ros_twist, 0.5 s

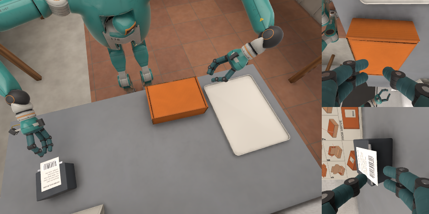R 659 -437 102, 84 8 -53, -53 -5 -85, 24, tips 0 -21 145, 12 20 147, -12 20 147. L 547 351 186, -4 -64 -77, 100 -6 -1, 22, tips 0 20 146, 12 -19 147, -12 -19 147. Base. Camera 873 24 753, -39 10 -92, 27 96 -1

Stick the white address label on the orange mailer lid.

right_twist: {linear: {x: 0.069, y: 0.009, z: -0.043}, angular: {x: 0.00, y: 0.01, z: 0.01}}
right_gripper: {position: 0.024}
right_thumb: {thumb_x: 0.000, thumb_y: 0.000, thumb_z: 0.000}
right_index: {index_x: 0.000, index_y: 0.000, index_z: 0.000}
right_middle: {middle_x: 0.000, middle_y: 0.000, middle_z: 0.000}
left_twist: {linear: {x: 0.000, y: 0.000, z: 0.000}, angular: {x: 0.00, y: 0.00, z: 0.00}}
left_gripper: {position: 0.022}
left_thumb: {thumb_x: 0.000, thumb_y: 0.000, thumb_z: 0.000}
left_index: {index_x: 0.000, index_y: 0.000, index_z: 0.000}
left_middle: {middle_x: 0.000, middle_y: 0.000, middle_z: 0.000}
cmd_vel: {linear: {x: 0.000, y: 0.000}, angular: {z: 0.000}}
